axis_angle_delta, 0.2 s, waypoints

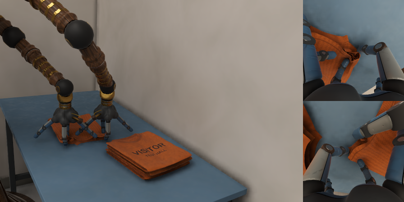R 361 -553 824, 7 8 -99, 70 71 11, 45, tips 0 -33 178, 146 0 158, 0 32 179, -146 0 157. L 201 -425 824, 9 6 -99, -82 -57 -11, 51, tips 0 35 179, 146 0 157, 0 -35 179, -146 0 157. Base. Camera -888 -1378 1489, 87 39 -30, 43 -90 7

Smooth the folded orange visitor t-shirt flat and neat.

right position: 0.0 0.0 -0.2; rotation: -0.85 0.53 -0.01 0.1; gripper: 4.6; thumb: 0.0 0.0 0.0; index: 0.0 0.0 -0.1; middle: -0.1 0.1 0.0; ring: 0.0 0.0 0.0
left position: 0.1 0.0 -0.1; rotation: -0.70 0.68 -0.21 0.1; gripper: 5.1; thumb: 0.0 0.0 0.0; index: 0.0 0.0 0.0; middle: 0.0 -0.1 0.0; ring: 0.0 0.0 0.0
base: 0.0 0.0 0.0
